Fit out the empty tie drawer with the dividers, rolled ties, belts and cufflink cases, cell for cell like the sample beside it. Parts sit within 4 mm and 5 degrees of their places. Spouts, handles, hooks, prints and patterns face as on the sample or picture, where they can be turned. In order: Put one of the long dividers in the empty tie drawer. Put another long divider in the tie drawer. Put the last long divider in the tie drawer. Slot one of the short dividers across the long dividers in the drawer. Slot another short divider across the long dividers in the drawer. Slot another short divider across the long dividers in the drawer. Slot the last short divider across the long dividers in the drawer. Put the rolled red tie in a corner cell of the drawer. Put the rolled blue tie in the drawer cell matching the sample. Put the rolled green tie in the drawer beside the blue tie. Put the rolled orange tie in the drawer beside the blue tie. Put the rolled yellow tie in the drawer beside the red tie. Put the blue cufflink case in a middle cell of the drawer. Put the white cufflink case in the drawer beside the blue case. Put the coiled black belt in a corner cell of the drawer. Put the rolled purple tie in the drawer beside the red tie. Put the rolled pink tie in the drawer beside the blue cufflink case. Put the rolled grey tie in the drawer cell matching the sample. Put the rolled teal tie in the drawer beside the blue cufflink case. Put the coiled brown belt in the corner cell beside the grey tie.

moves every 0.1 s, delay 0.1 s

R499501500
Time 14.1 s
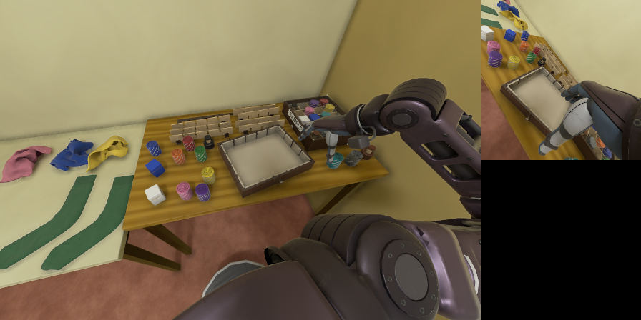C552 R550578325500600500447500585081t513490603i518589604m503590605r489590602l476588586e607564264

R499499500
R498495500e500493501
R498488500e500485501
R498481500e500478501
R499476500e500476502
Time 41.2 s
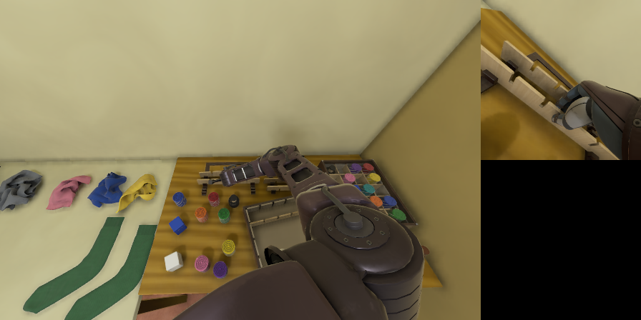C552 R484679362499600500499500600001t512533604i520547606m505547605r491534554l482533548e534592321

R500489499m500492497r500500498
R500478500r500500498l500500498e511482510
R500466500e515475513
R503461496r500500498l500500498
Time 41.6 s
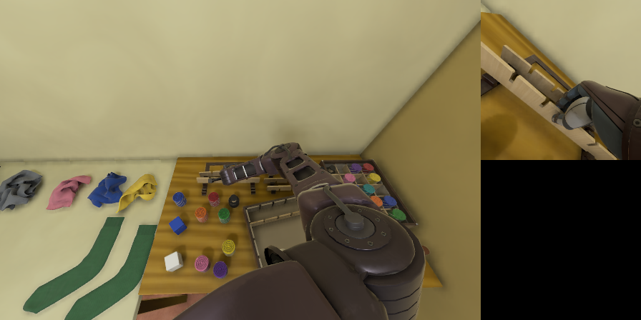C552 R484674362499600500499500600001t512533604i519546605m506547605r492534552l482534546e536589323

R509463490500499500500
R519473481500498500500
R530485471500497499500i499492497r500501498l500501499
R540494462499496499500e544487493
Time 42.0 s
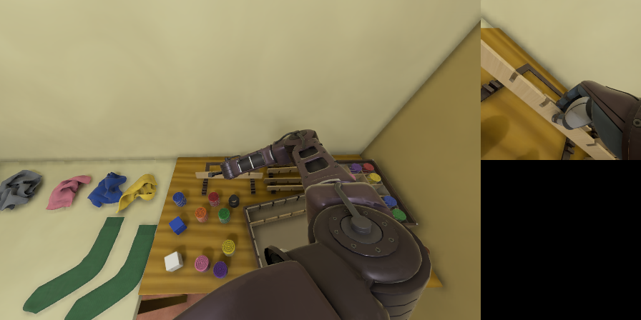C552 R488660359499600501498499600001t512533604i519546605m506546605r492534550l482534544e545581326

R547499455499496500500e548488488
R551501452500496500500e550490483
R552502451500495500500e549491479
R552502451500495500500r500501499l500501499e547488477
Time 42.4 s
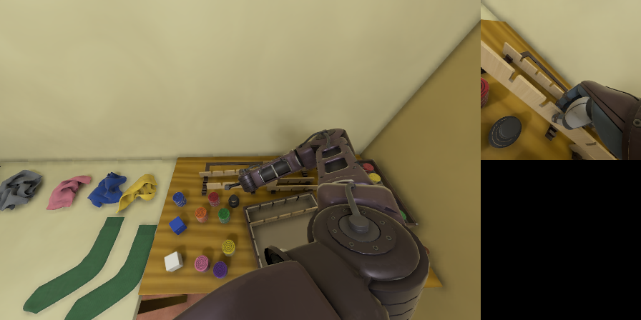C552 R505659343500600501492499600001t512533604i520546605m506547605r492535548l482535544e563577321

R552502451499495500500
R551502452499496499500
R551502451499496499500
R550502453500495500500
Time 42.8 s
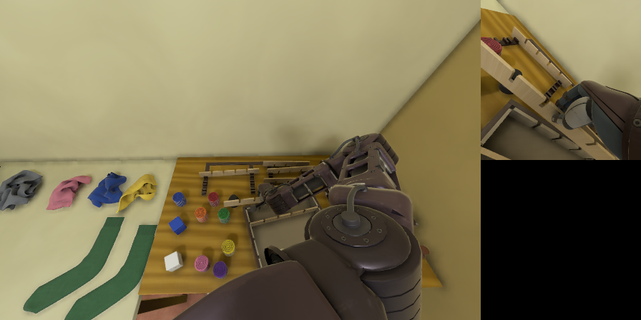C552 R526659324500600500486500599001t512533604i520546605m506547605r492536547l482536543e580573312

R549502454500495500500
R545502458500496500500
R538501464500497500500
R527503474
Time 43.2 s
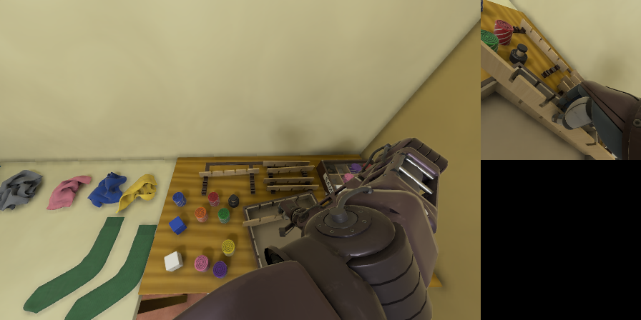C552 R545659307500600501480499598001t512533604i520546605m506547605r492536547l482536543e591568302

R516506484499498499500
R507508492
R502505497
R500502499500500500500
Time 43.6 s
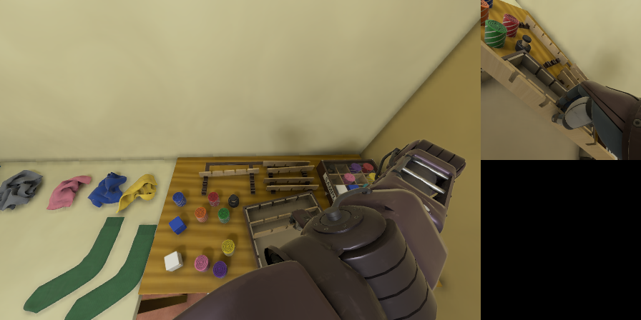C552 R553661299500600500477500597001t512533604i520546605m506547605r492536547l482536543e593566300

R499501500
hold
hold
hold
hold
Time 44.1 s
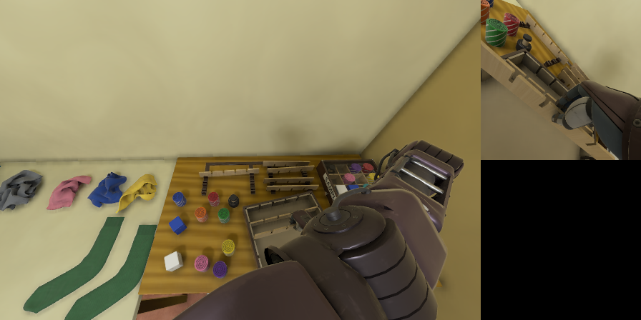C552 R553661299500600500477500597001t512533604i520546605m506547605r492536547l482536543e593567300

hold
R499501501
Rt503515494m499492496
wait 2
R498503500502501499500
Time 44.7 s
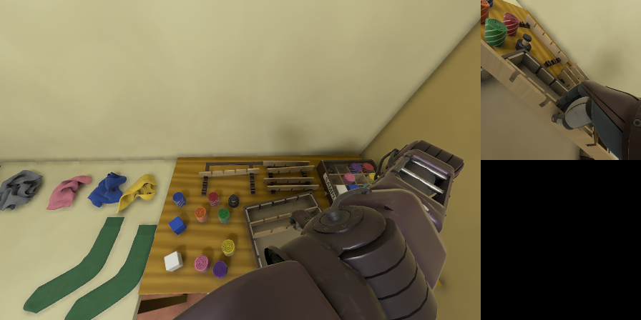C552 R553661299500600500477500597001t513533604i520546605m506546605r492536547l482536543e593567300

R498506500503501497500
R499510500504501496500
R500511500504501497500
R500512500503501498500
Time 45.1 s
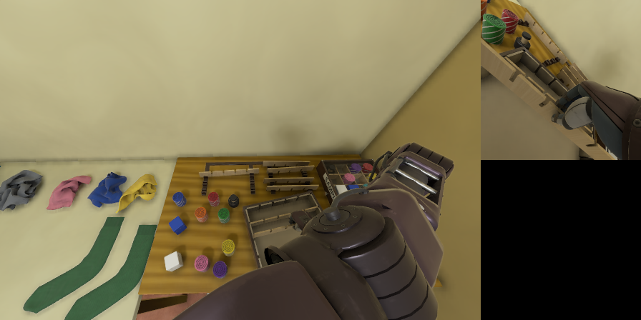C552 R553663300503600503478497598001t513533604i520546605m506546605r492536547l482536543e591570301

R499512500e499508498
R498513499
R499511499
R499507500
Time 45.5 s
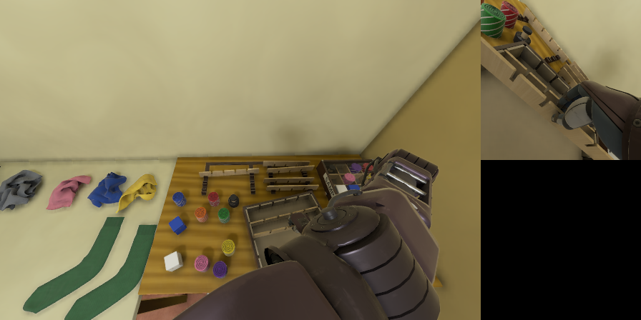C552 R553667300505600506479495598001t513533604i520546605m506546605r492536547l482536543e590575301

hold
hold
hold
R500499499499499500500
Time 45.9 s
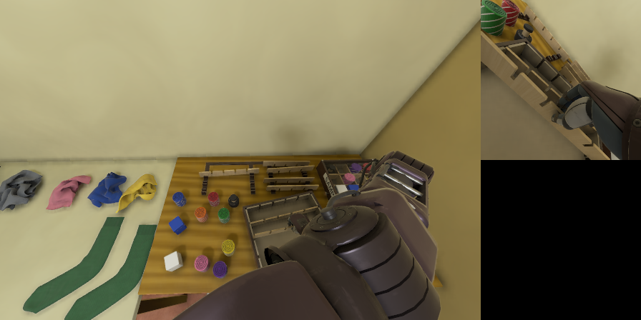C552 R553669300505600506479495598001t513533604i520546605m506546605r492536547l482536543e589576301

R502499499
R501500499500499499500
R500503499500499498500
R499504499500500497500
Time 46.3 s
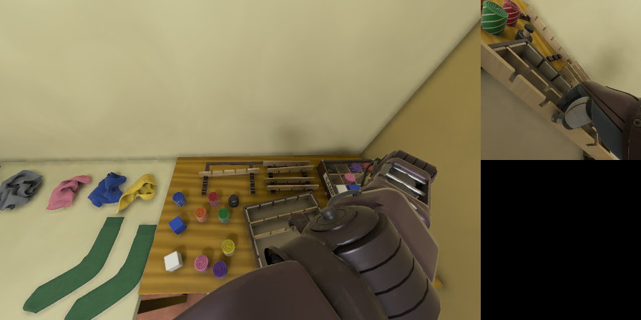C552 R554669300505600505478496597001t513533604i520546605m506546605r492536547l482536543e590575301

R499505500501500497500
R499505500501500497500
R499505500
R500503500500500498500
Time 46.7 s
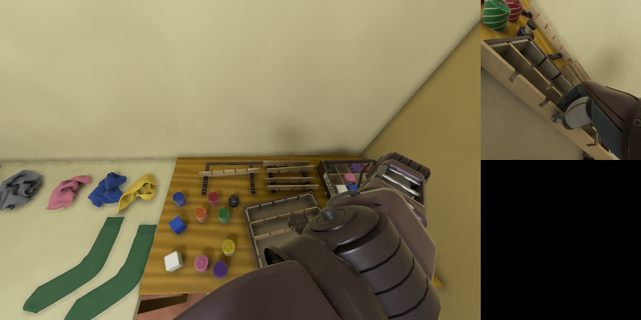C552 R554670300509599506477496597001t513533604i520546605m506546605r492536547l482536543e589577301

hold
R500501500
hold
hold
R500505500500500501500
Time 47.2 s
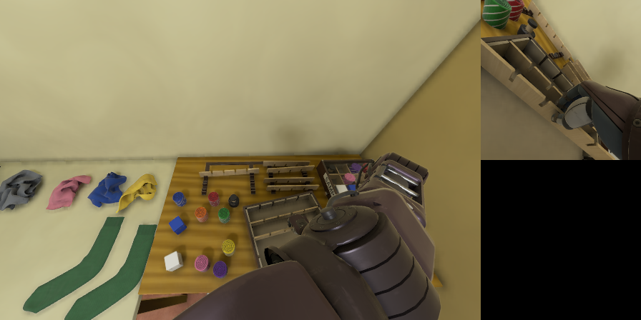C552 R554671300510599506477496597001t514533604i520546605m506546605r492536547l482536543e588578301

R501510500500500503500
R501515500499500504500
R502516500499500504500
R501515500499500503500
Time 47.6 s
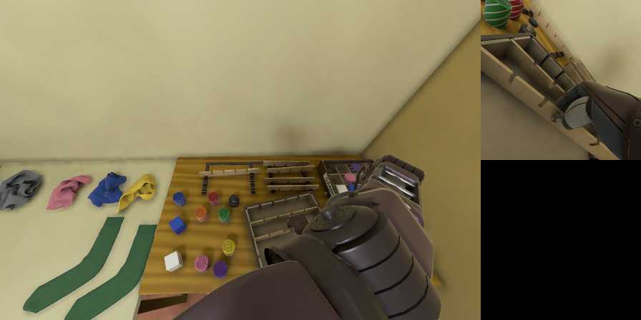C552 R554674300506600505477496597001t514533604i520546605m506546605r492536547l482536543e588579301

R500512500
hold
R499503500
hold
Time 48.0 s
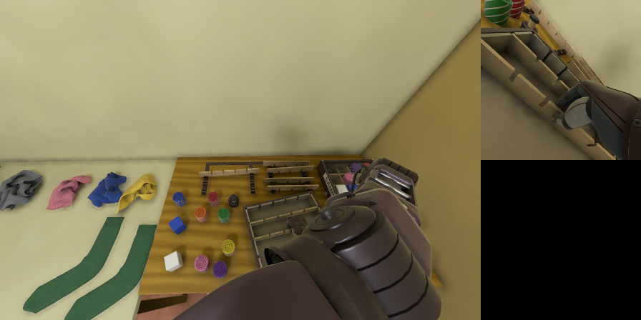C552 R554678300504600505477496597001t514533604i520546605m506546605r492536547l482536543e587582301

hold
Rt500507498i499496499m499496498
R499501500t501500500i500499500m500499500
Rt500498500i500502500m500502500
R499500500t500496500i500504500m500504500
R499494500499500501500t500494499i500507499m500507499r500500501l500500501
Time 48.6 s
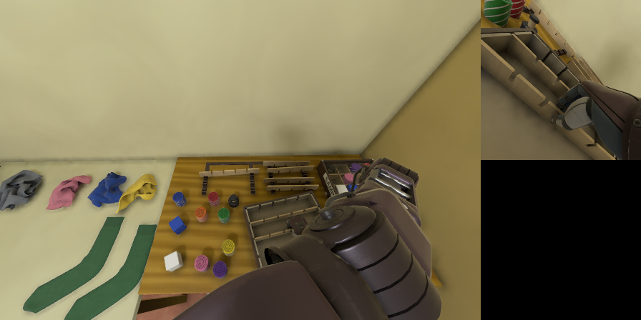C552 R554678300504600505477496597005t514530605i520548606m506548606r492536547l482536543e587582301

R499486501498500502500t499495500i500505500m500505500r500499504l500498504
R497478503497500502500r500499503l500499503
R493474507497501502500t499497500i500503500m500503500r500499505l501498504
R484481516498501502500t500498500r500499504l500500502
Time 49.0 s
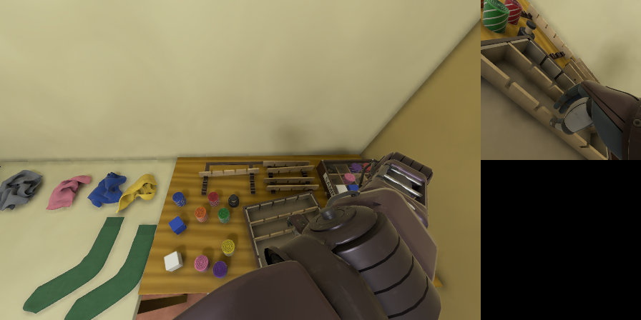C552 R553671300502600502477499597016t513525605i520553606m506553605r492535551l481534546e589577301

R475490527r500499504
R465498538500502501500r500500502l500500501
R458501545500503500500l501499503
R454502550500503500500
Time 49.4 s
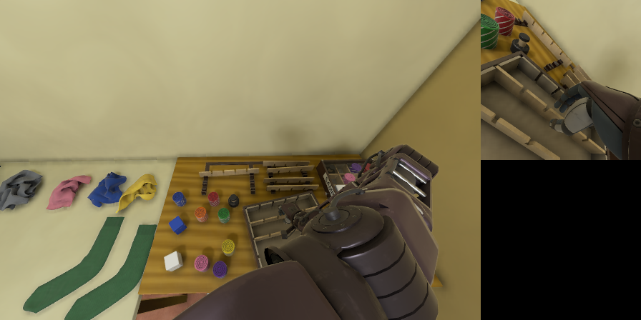C552 R543667311500600501480499598020t513524605i520555605m506556605r492534555l482534548e589573303

R452502551500503500500l500500501e474510522
R453502551500503500500e470510523
R452502552500503500500e467509524
R453502551500503500500e465509522
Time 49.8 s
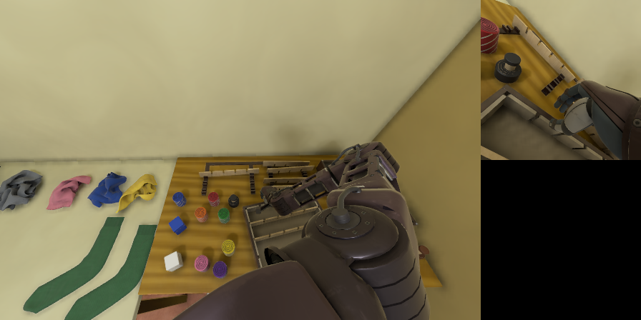C552 R525668331500600500484500599020t513524605i520556605m506556605r492534555l482533550e579578310

R452501551501503500500e462509521
R453501550e459508520
R453501550501503500500e457507518
R454501550e453505517
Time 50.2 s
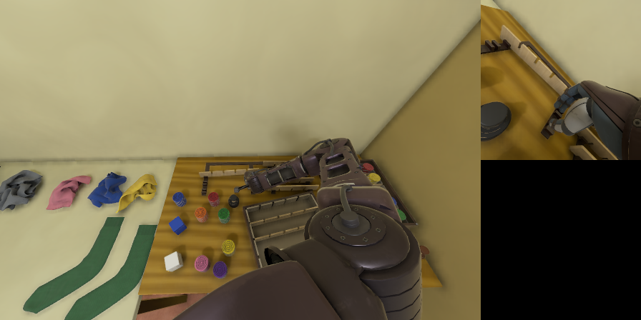C552 R507668351500600500487500599020t513524605i520556605m506556605r492534555l482533550e564582319

R456502548500503500500
R460501543
R466501536501502500500
R475500527501502500500
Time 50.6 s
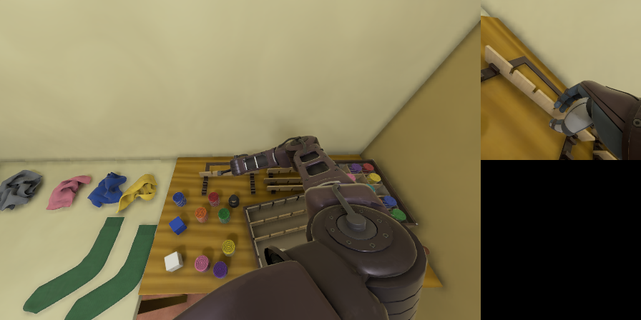C552 R491669369500600499491501600020t513524605i520556605m506556605r492534555l482533550e545585324

R484501517
R492501508
hold
hold
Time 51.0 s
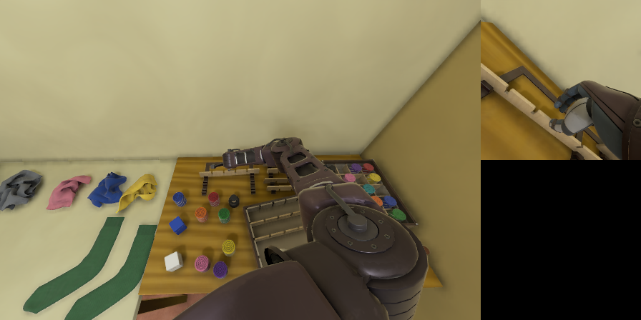C552 R485669376500600500492500600020t513524605i520556605m506556605r492534555l482533550e535587324

R500500499
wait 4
R501500498
hold
hold
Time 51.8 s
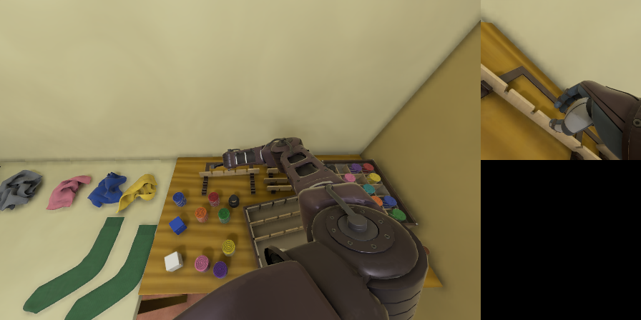C552 R485669376500600500492500600020t513524605i520556605m506556605r492534555l482533550e535587324

hold
R500506498
R500513498
R499519497
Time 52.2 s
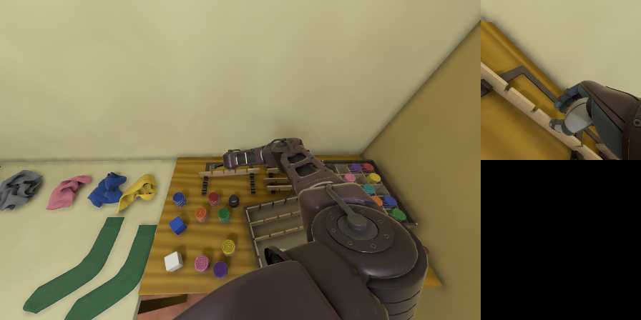C552 R485670376500600500492500600020t513524605i520556605m506556605r492534555l482533550e535587324

R499522498t500505500i499495500m499495500
R499519499501500499500
R500514499t500505500i500495500m500495500
R500507499t500505500i500495500m500495500
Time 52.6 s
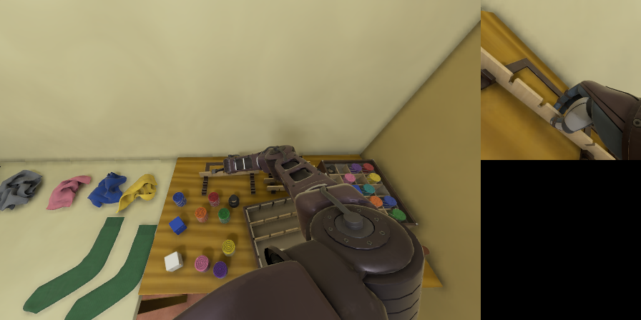C552 R485677375501600500492500600011t513528605i520551605m505552605r492534555l482533550e531592321

Rt500505500i500495500m500495500
Rt500505500i500495500m500495500
Rt500502500i500494500m500495500
Rt500506498i499497499m500498499
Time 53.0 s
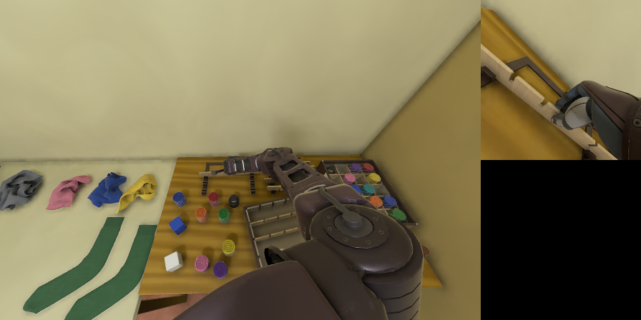C552 R485678375501600501492499600003t513531605i520547606m505547606r492534555l482533550e530593321

Rt501512495i498495497m500496497r500500498l501500498
Rt502517493i498494496m499494496
R499501499t502515494r500500498
R499500499i499492497m499493497r500500498l500500498
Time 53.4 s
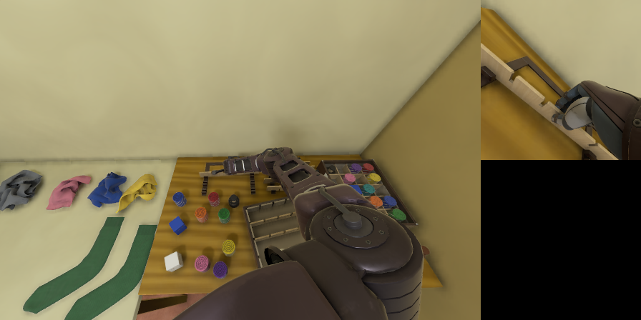C552 R485678375501600501492499600001t513533604i520547605m505547605r492534553l482533548e530593320

R499494499r500500498e505490506
R500485499r500500498l500500498
R500472499
R500463498m500492496r500500498l500501498
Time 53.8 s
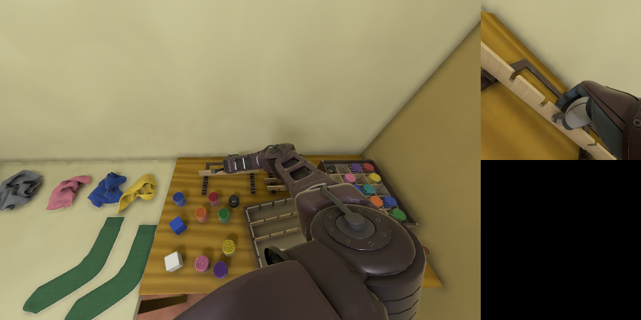C552 R485675375501600501492499600001t513533604i521547605m505547605r492534551l482533546e531591322

R504460494
R510466486r500500498l500501498
R519478475499499500500e537480503
R527488464499498500500e541485498
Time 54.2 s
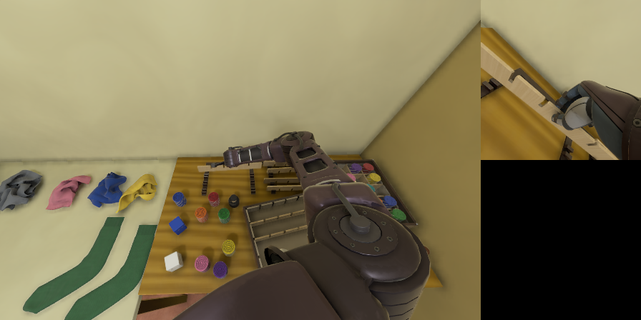C552 R488660372501600501492499600001t513533604i521546605m505547605r492534549l482535544e541583326

R535497454499498500500r499501499e545490492
R539501447500498500500e547493487
R541502445500497500500e547493483
R542502444e545492481
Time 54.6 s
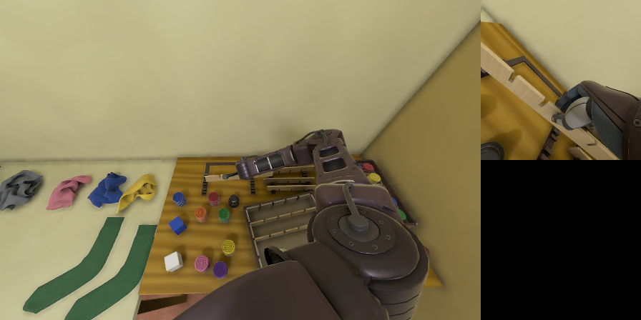C552 R502659354501600501489499599001t513533604i521546605m505547605r491534548l482535543e557579323

R542502445499497500500e543490480
R542502445499497500500r500501499e539490479
R542502444499497500500
R541501445
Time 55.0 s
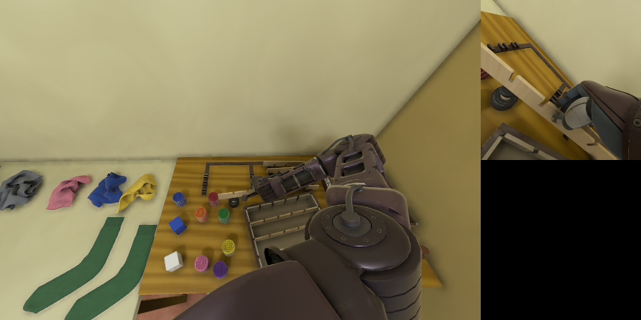C552 R518659333500600501485499599001t513533604i521546605m505547605r491535547l482535543e574576316

R542502445500498500500
R542502445500497500500
R541502446499497500500
R541502445499497500500
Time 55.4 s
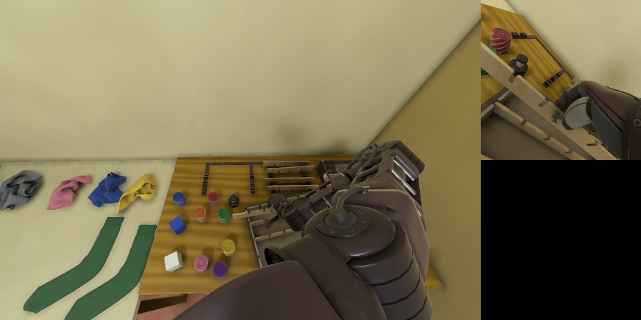C552 R535659312500600501482499598001t513533604i521546605m505547605r491535547l482535543e586573307

R539502448
R538501449500498500500
R532501457500498500500
R525502466
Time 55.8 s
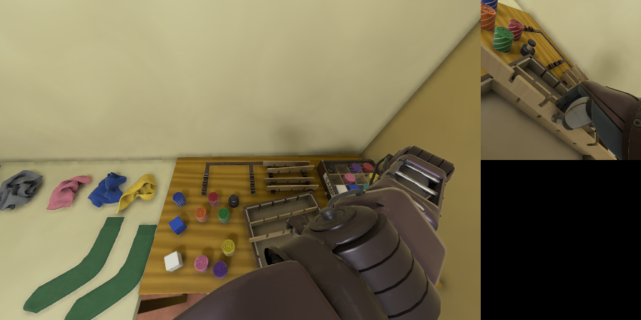C552 R550659292500600501479499598001t513533604i521546605m505547605r491535547l482535543e592570299

R517505477499499499500
R509508487499499499500
R503506495
hold
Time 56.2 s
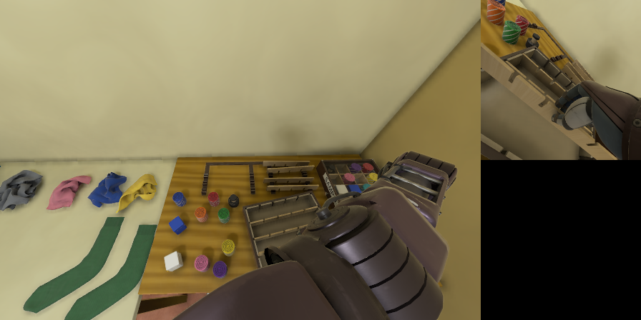C552 R557661284500600500478500597001t513533604i521546605m505547605r491535547l482535543e594572297

hold
R499501500i497491497r500501500
hold
hold
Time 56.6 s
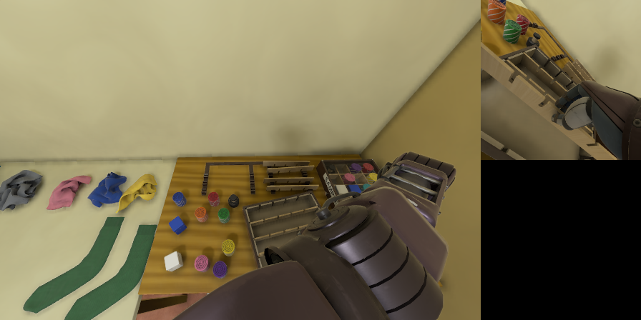C552 R557661284500600500478500597001t513533604i520546606m505547605r491536547l482535543e594572297

hold
hold
R498502501
hold
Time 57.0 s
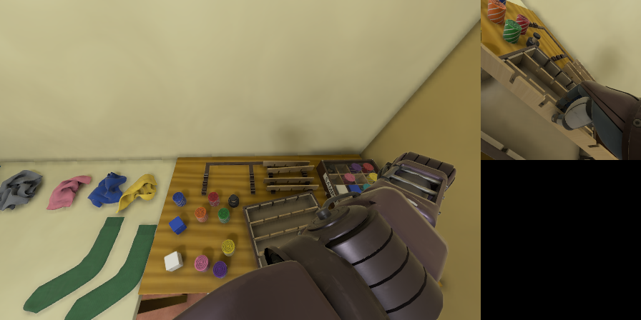C552 R557661284500600500478500597001t513533604i519546606m505546605r491536547l482535543e594572297

hold
hold
R499504500502499501500
R499508499503498502500e502503495
R500511499503498502500e502505494
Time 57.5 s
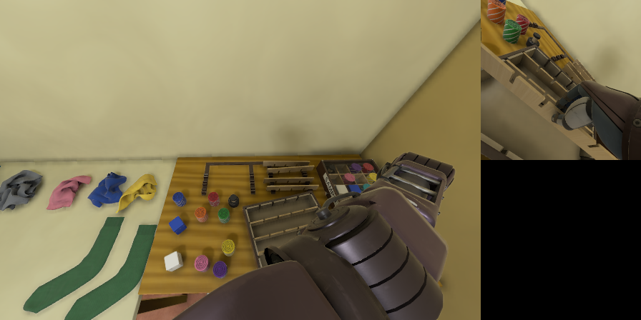C552 R557662284500600501477499597001t513533604i519546606m505546605r491536547l482535543e593573297

R500511500e501505495
R499512500e500505497
R499511501
R499511500
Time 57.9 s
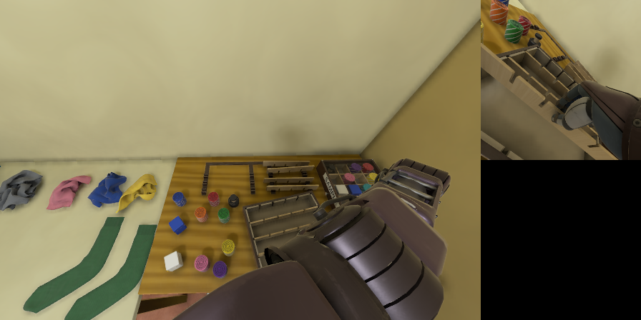C552 R557666284498600503475496597001t513533604i519546606m505546605r491536547l482535543e593576295

R499509500
R499506499
R499503500
hold
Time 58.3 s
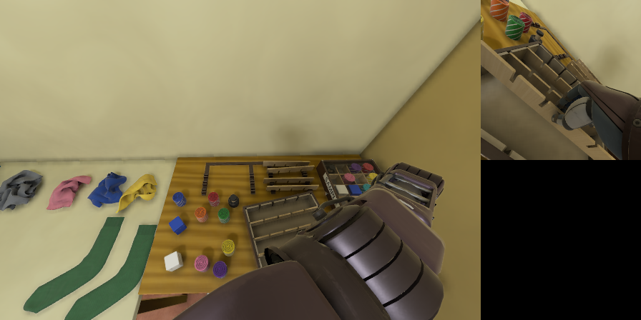C552 R557669284498600503475496597001t513533604i519546606m505546605r491536547l482535543e592579295

hold
hold
R499504500501500499500
R499508499
R499513499501500498500e501507494
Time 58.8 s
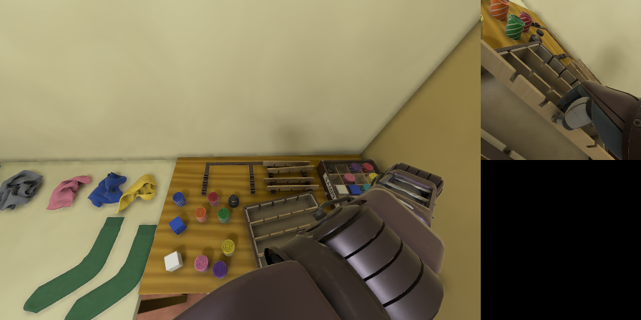C552 R557670284498600504475496597001t513533604i519546606m505546605r491536547l482535543e592579295

R499516500500500497500e501507493
R499516500e501507493
R499513500500500498500e500505495
R499510499e500504495
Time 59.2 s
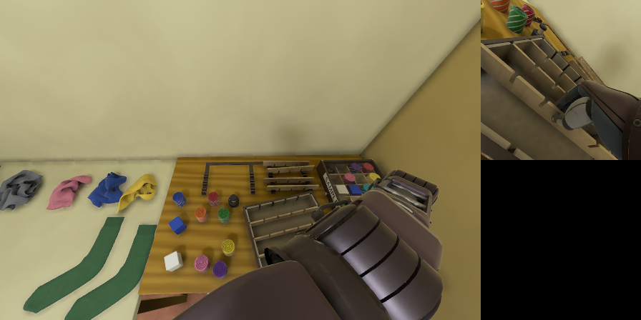C552 R557675284501600504475496597001t513533604i519546606m505546605r491536547l482535543e592583292

R499508500e501502496
R499506500
hold
hold
